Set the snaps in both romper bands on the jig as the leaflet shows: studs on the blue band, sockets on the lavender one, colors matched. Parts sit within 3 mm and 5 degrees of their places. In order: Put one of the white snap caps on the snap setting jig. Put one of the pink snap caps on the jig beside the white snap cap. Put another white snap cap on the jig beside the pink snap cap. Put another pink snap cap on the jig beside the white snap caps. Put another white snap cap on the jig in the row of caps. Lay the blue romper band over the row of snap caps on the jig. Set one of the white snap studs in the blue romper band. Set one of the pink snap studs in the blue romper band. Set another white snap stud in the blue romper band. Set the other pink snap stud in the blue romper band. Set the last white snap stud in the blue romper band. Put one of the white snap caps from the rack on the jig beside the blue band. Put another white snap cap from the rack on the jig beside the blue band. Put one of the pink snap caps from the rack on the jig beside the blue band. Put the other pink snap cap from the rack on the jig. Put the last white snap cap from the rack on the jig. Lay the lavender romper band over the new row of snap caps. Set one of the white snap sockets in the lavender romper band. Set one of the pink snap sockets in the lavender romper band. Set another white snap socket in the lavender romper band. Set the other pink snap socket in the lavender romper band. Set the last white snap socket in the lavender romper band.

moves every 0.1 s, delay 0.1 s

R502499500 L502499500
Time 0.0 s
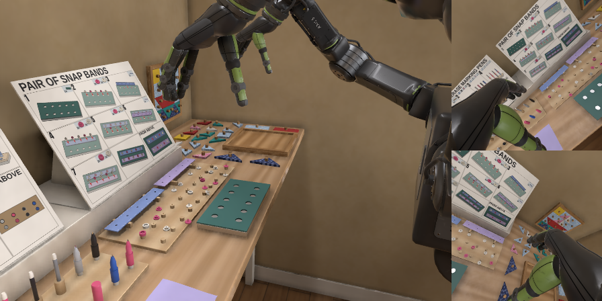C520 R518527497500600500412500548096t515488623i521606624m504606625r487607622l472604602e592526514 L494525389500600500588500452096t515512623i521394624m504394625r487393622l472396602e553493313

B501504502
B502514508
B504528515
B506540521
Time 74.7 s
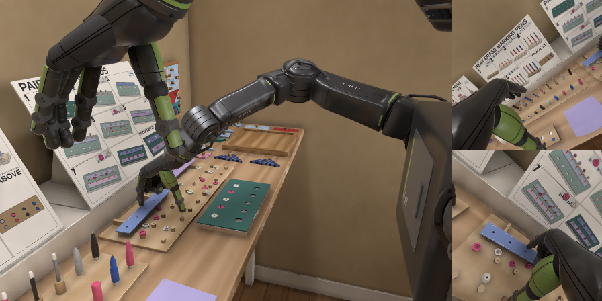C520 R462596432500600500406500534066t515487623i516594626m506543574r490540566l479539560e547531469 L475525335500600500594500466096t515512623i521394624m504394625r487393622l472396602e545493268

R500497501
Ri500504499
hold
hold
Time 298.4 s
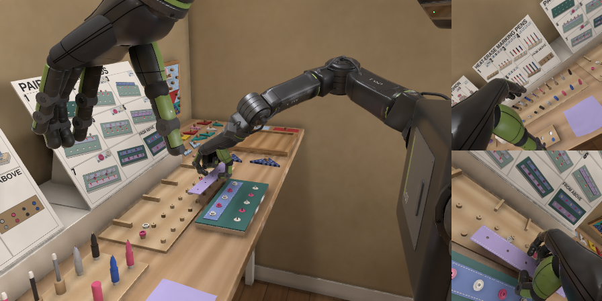C520 R494596465500600500408500540016t517525607i518568608m506544566r490542559l479540553e581532494 L475525335500600500594500466096t515512623i521394624m504394625r487393622l472396602e545493268

R522499478500497500500
R522499477500497499500
R522499477499496499500
R523499477499497500500
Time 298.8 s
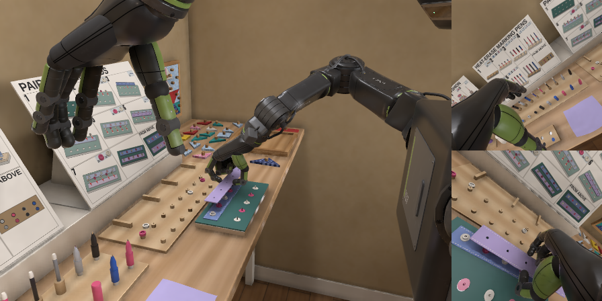C520 R504596455500600500407500536016t517525607i518568608m506544566r490542559l479540553e584531495 L475525335500600500594500466096t515512623i521394624m504394625r487393622l472396602e545493268

R523501477500497500500
R522503478
R516503484500498499500
R510502490
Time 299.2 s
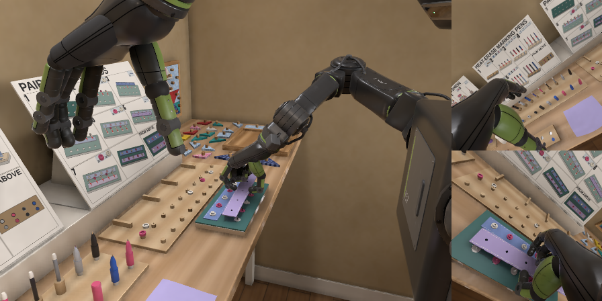C520 R513597446500600500405500533016t517525607i518568608m506544566r490542559l479540553e585532496 L475525335500600500594500466096t515512623i521394624m504394625r487393622l472396602e545493268

R505501496
R502500499
hold
hold
R501500500499500501500t499503499i500498499
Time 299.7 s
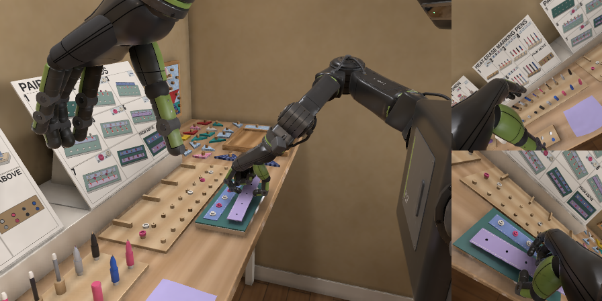C520 R514598444500600500405500532016t517525607i518568608m506544566r490542559l479540553e584532495 L475525335500600500594500466096t515512623i521394624m504394625r487393622l472396602e545493268

R501501500498500501500r500500501l500500501
R501503500497500501500i500499499m500500501e505501502
R500503501496500501500t500502499
R501503501496500502500m500500502r500500501
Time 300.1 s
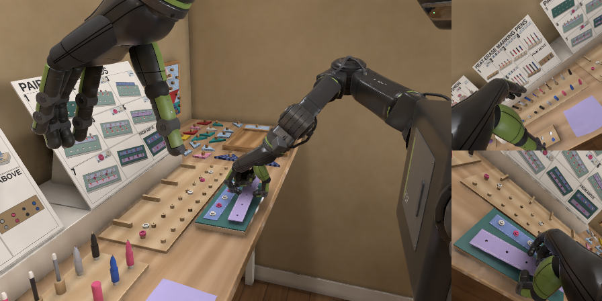C520 R514599444499600497405500532015t516526606i517568607m506544567r490542559l478540554e586533496 L475525335500600500594500466096t515512623i521394624m504394625r487393622l472396602e545493268

R502503501495500502500l501500501
R502503501495500502500i500498500
R501502501496500501500r500499501
R500501501497500501500
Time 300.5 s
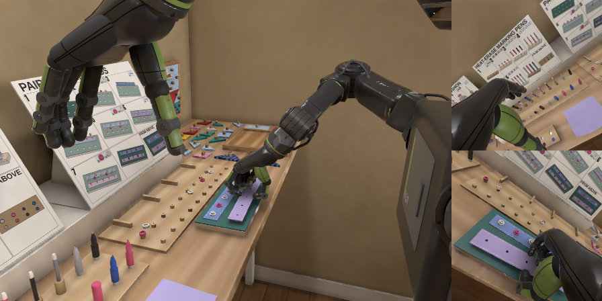C520 R515600444496599490405500532014t516526606i517568607m506544568r490542560l479540555e590535497 L475525335500600500594500466096t515512623i521394624m504394625r487393622l472396602e545493268

R500501501
hold
Rm500500501
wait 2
R501499499499500500500
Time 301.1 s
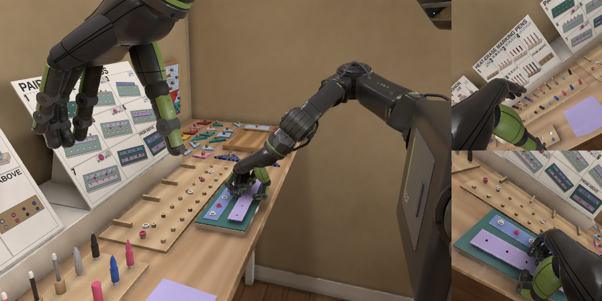C520 R514601444496599488405500532014t517526606i517568608m506544569r490541561l479540555e591536498 L475525335500600500594500466096t515512623i521394624m504394625r487393622l472396602e545493268

R502499499
R502499499499501501500
R502499499499501501500
R501499499
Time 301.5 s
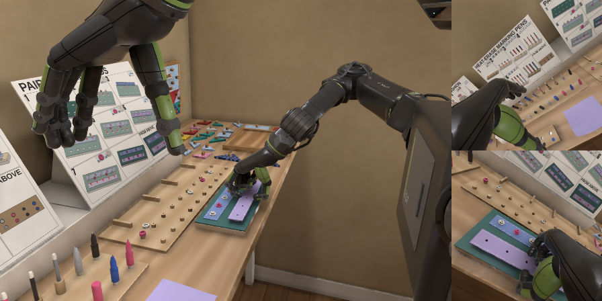C520 R515601444495599486405500532014t517526606i517568608m506544569r490541561l479540555e592537498 L475525335500600500594500466096t515512623i521394624m504394625r487393622l472396602e545493268

hold
hold
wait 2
R500500501500501500500
hold
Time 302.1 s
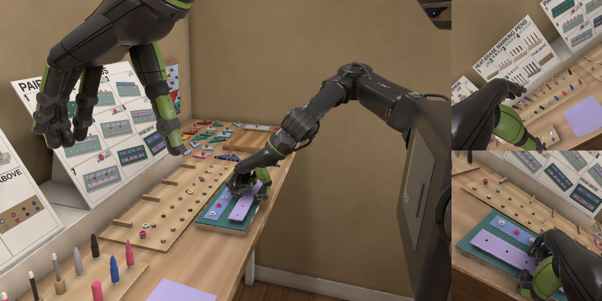C520 R515601444495599486406500533014t517526606i517568608m506544569r490541561l479540555e592537498 L475525335500600500594500466096t515512623i521394624m504394625r487393622l472396602e545493268

R500500500
hold
R500499500
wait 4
R501500500
R501501500
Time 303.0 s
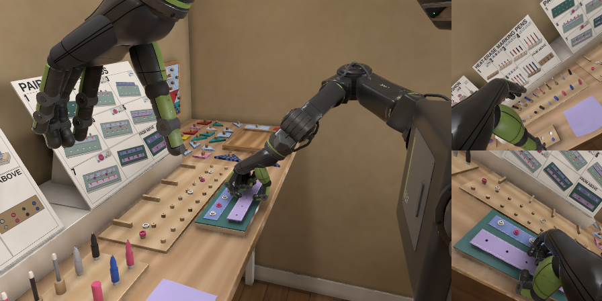C520 R515601444495599486406500533014t517526606i517568608m506544569r490541561l479540555e591537498 L475525335500600500594500466096t515512623i521394624m504394625r487393622l472396602e545493268

R501502499
hold
R501501500
hold
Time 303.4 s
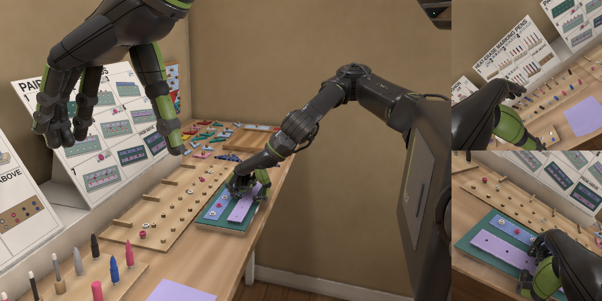C520 R515602444495599486406500533014t517526606i517568608m506544569r490541561l479540555e591537498 L475525335500600500594500466096t515512623i521394624m504394625r487393622l472396602e545493268

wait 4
R501500500
R501502500
hold
hold
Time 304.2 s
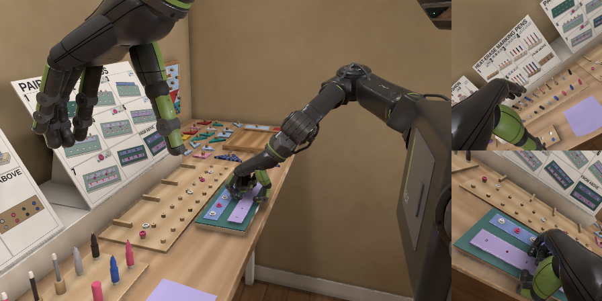C520 R515603444495599486406500533014t517526606i517568608m506544569r490541561l479540555e591538498 L475525335500600500594500466096t515512623i521394624m504394625r487393622l472396602e545493268

R501500500
hold
hold
R500499500
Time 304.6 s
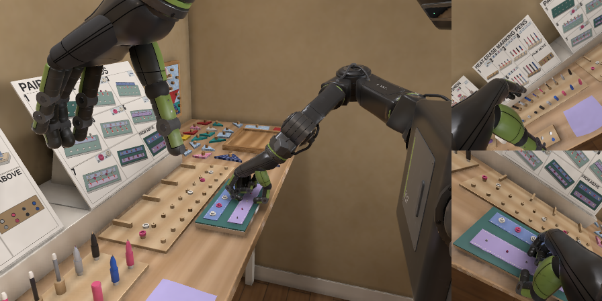C520 R515603444495599486406500533014t517526606i517568608m506544569r490541561l479540555e591538498 L475525335500600500594500466096t515512623i521394624m504394625r487393622l472396602e545493268

hold
Rr500500501l500500501
Rt500499500i500501500m500500502r500500502l500500502
R501500500t500496501i499504500m500500504l500498503
Rt500495501i499505500m500500505r500500502l500498503
Rr500500502
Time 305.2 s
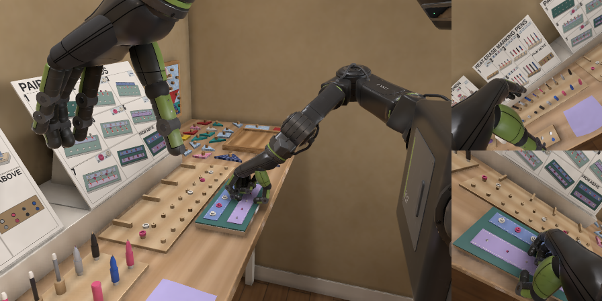C520 R515603444495599486406500533017t517525606i517570608m506544572r490541563l479539557e591538498 L475525335500600500594500466096t515512623i521394624m504394625r487393622l472396602e545493268

Rt500497500i500502500
R500500500t500497500r500500502l500501501
hold
hold
hold
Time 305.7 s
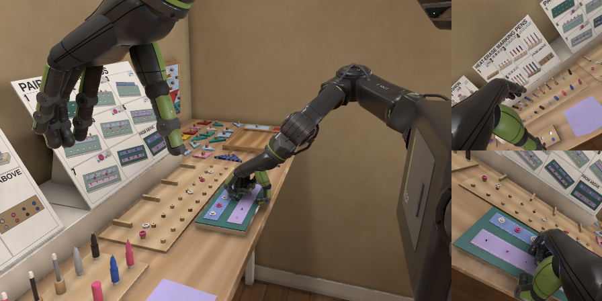C520 R515603444495599486406500533023t517520606i517572608m506544574r490541566l479539560e591538498 L475525335500600500594500466096t515512623i521394624m504394625r487393622l472396602e545493268

R500498500
R500496500
R499493500503500499500t500501500
R499491499506500498500
R497489498509501497500
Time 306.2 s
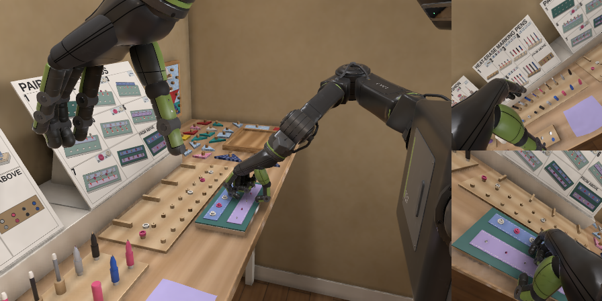C520 R514602444496599489406500533023t517520607i517573608m506544574r490541566l479539560e590537498 L475525335500600500594500466096t515512623i521394624m504394625r487393622l472396602e545493268

R496489498510501497500
R498493499506501498500
R500497500502500499500
hold
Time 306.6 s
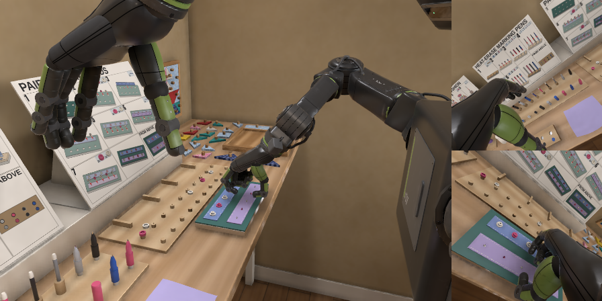C520 R513598444500600499406500535022t517521606i517573608m506544574r490541566l479539560e583532495 L475525335500600500594500466096t515512623i521394624m504394625r487393622l472396602e545493268

hold
hold
hold
R500500499
R500501499
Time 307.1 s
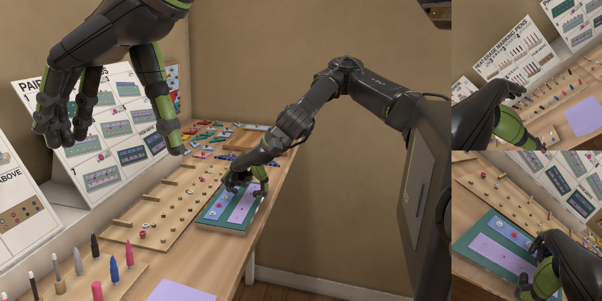C520 R513598444500600500406500534022t517521606i517573608m506544574r490541566l479539560e583532495 L475525335500600500594500466096t515512623i521394624m504394625r487393622l472396602e545493268

hold
hold
hold
R498499508500504500500t500505500i500495500
R494499517500509500500e501497500
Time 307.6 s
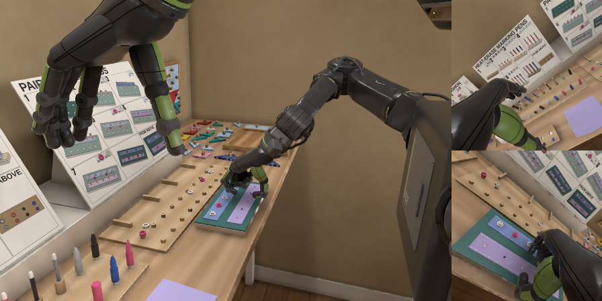C520 R513599444500600500406500534022t517521606i517573608m506544574r490541566l479539560e583532495 L475525335500600500594500466096t515512623i521394624m504394625r487393622l472396602e545493268

R489500526500513500500i501495500
R485499532500516500500i501495500
R485499536500518500500t501501500
R485498537501518500500t500498500i500499500
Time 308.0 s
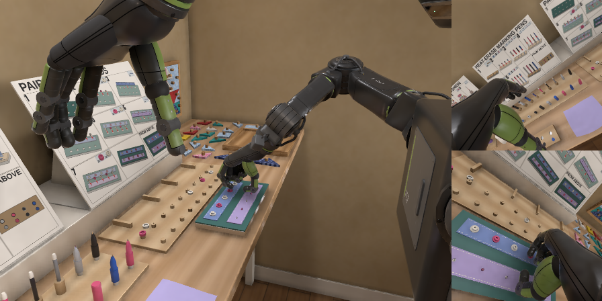C520 R509599454500600499414501551014t517526606i518567608m506544574r490541566l479539560e583532495 L475525335500600500594500466096t515512623i521394624m504394625r487393622l472396602e545493268

R485498536501518500500t500500499i500498499m500500498r500500499l500500499
R485498535501518500500t501504500i500499500m500500499r500499500l500499500
R485499534500518501500t500502499i500498499l500500499
R486501534500518500500t500501500i500498500m500500498r500500498l500500498
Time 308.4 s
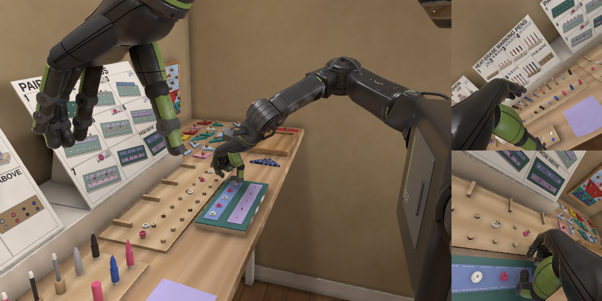C520 R502599471500600500431500572013t517526606i518564607m506544573r491541565l479539559e581533495 L475525335500600500594500466096t515512623i521394624m504394625r487393622l472396602e545493268

R486501535501518500500i500499500m500500501r499500500l501500500
R485499535501518500500t500501500i500499500m500500499r500501499l500500499
R485500533501518501500t500502500i499501500m500500502r500500502l500500502e484499492
R487502530501516501500i500501500
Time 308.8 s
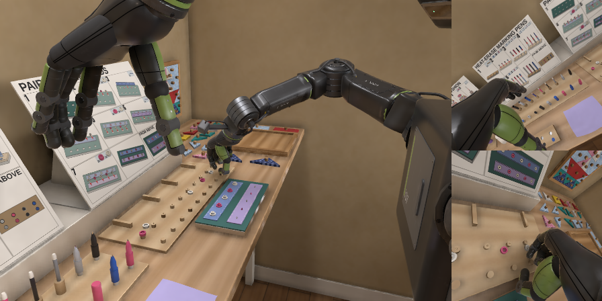C520 R495599486501600500453501588011t517528606i518563607m506543573r490540565l479539558e576534493 L475525335500600500594500466096t515512623i521394624m504394625r487393622l472396602e545493268

R492505519501510500500
R497507508500505500500
R500504502
hold
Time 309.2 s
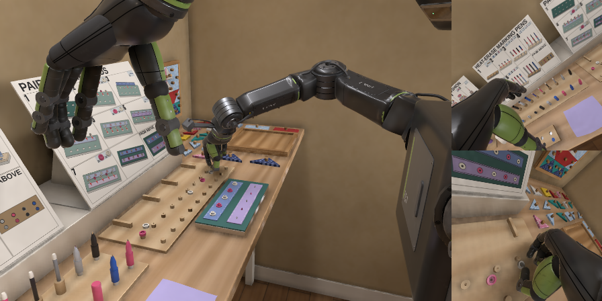C520 R491602495500600500468500595009t517530606i518564608m506543574r490540566l479539560e571535490 L475525335500600500594500466096t515512623i521394624m504394625r487393622l472396602e545493268

hold
hold
R501500500
R501502499
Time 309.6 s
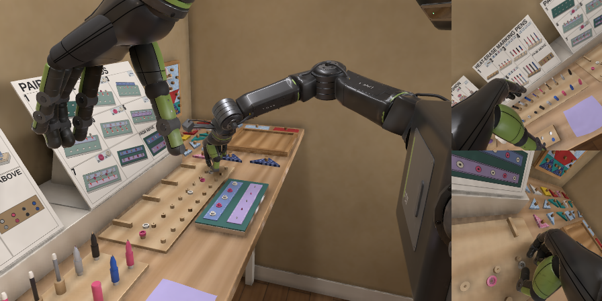C520 R491602495500600500469500595009t517530606i518564608m506543574r490540566l479539560e571535491 L475525335500600500594500466096t515512623i521394624m504394625r487393622l472396602e545493268

R501504499
R500504499
R500504499
R501504500
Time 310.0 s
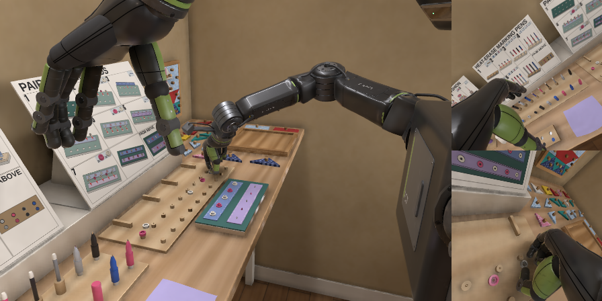C520 R491604495500600500469500595009t517530606i518564608m506543574r490540566l479539560e571535490 L475525335500600500594500466096t515512623i521394624m504394625r487393622l472396602e545493268

R501504500
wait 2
Rt500503500i500497500
Rt500504500i500496500
Rt500504500i500496500
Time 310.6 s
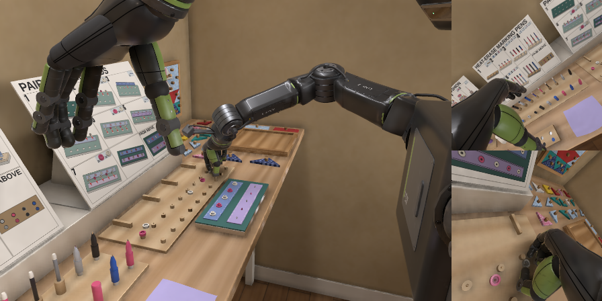C520 R491606495500600500469500595009t517530606i518564607m506543574r490540566l479539560e571536490 L475525335500600500594500466096t515512623i521394624m504394625r487393622l472396602e545493268

Rt500503500i500496500
Ri500496500
Rt500502500i500496500
R501500500t500499499i500499499r500500499l500500499
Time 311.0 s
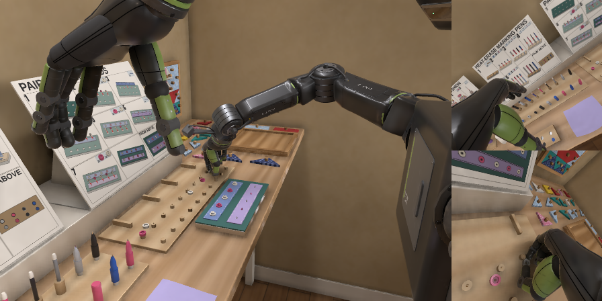C520 R491605495500600500469500595003t517534606i518559608m506543574r490540566l479539560e571536490 L475525335500600500594500466096t515512623i521394624m504394625r487393622l472396602e545493268

Rt501500499m500500497r500500497l500500497
Rt501501499i501497499l501500497
R501500500t500503500m500500497r500500497
Ri500498500m500500497r500500497l501501498
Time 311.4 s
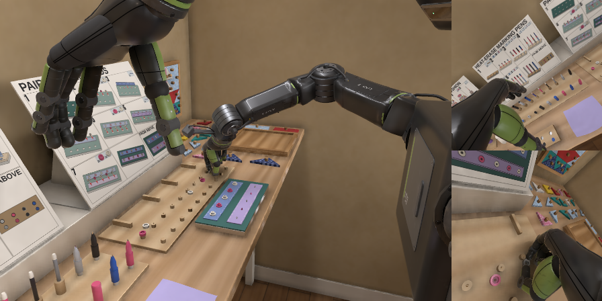C520 R491606495500600500469500595003t518533606i518559607m506544572r490540564l479539557e571536490 L475525335500600500594500466096t515512623i521394624m504394625r487393622l472396602e545493268

Rt500502499m500500497
Rm500500497r500501498l500501498
hold
hold
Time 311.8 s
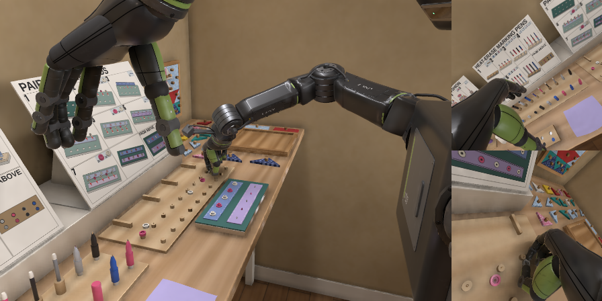C520 R491606495500600500469500595002t517534606i518558607m506544568r490541561l479540555e571536490 L475525335500600500594500466096t515512623i521394624m504394625r487393622l472396602e545493268

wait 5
R501496500
R502492500
R501490500
R501489499i500497499r499501499
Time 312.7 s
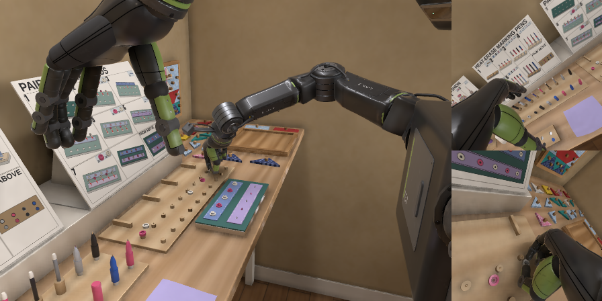C520 R491604495500600500469500595002t518534606i518558608m506544567r491541561l479540555e571536491 L475525335500600500594500466096t515512623i521394624m504394625r487393622l472396602e545493268

R502486498500499500500
R504484496
R509483492500498500500
R514483487500497500500
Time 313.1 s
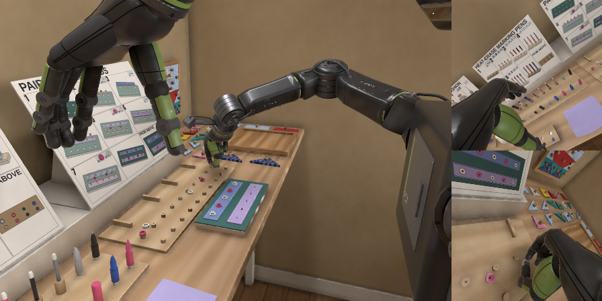C520 R492598493500600500468500595002t518534606i518558608m506544567r490542560l479540555e572534491 L475525335500600500594500466096t515512623i521394624m504394625r487393622l472396602e545493268

R519488482500496500500
R522495479500495500500
R524499478500495500500
R525499478500496500500
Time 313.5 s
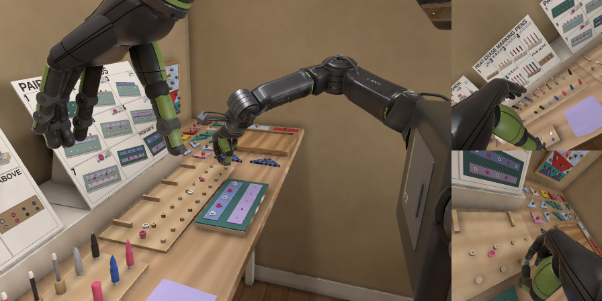C520 R500595485500600500461500592002t518534606i518558608m506544567r490542560l479540555e578531493 L475525335500600500594500466096t515512623i521394624m504394625r487393622l472396602e545493268

R525498478500496500500
R524498478500495499500
R524499477500495499500
R524501477500495500500e509497502
